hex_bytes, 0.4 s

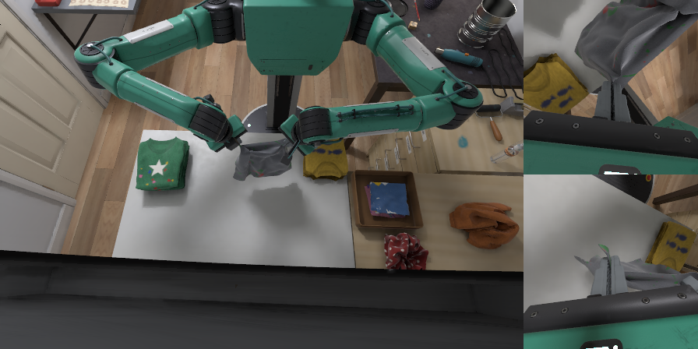R -87 710 399, 22 93 28, 83 -33 45, 3. L 78 711 395, -21 93 30, -69 -36 63, 2. Base. Camera 970, -1 93 37, 100 1 0

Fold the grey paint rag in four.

800800800800800800FFF800800800800800800FDD800800800
